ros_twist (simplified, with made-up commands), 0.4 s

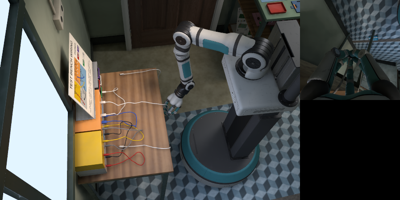R 433 -83 665, 52 33 -79, -36 92 15, 8, tips 0 -13 146, 10 -3 146, 6 10 146, -7 9 146, -10 -3 146. Base. Camera 626 781 2360, -5 -49 -87, -99 11 0

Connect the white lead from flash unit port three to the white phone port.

twist: {linear: {x: -0.042, y: -0.003, z: 0.200}, angular: {x: 0.30, y: 0.17, z: -0.48}}
gripper: {position: 0.000}
thumb: {thumb_x: 0.000, thumb_y: 0.002, thumb_z: -0.001}
index: {index_x: -0.002, index_y: 0.001, index_z: -0.002}
middle: {middle_x: -0.002, middle_y: -0.004, middle_z: -0.004}
ring: {ring_x: 0.003, ring_y: -0.005, ring_z: -0.005}
little: {little_x: 0.005, little_y: 0.001, little_z: -0.004}
cmd_vel: {linear: {x: 0.000, y: 0.000}, angular: {z: 0.000}}
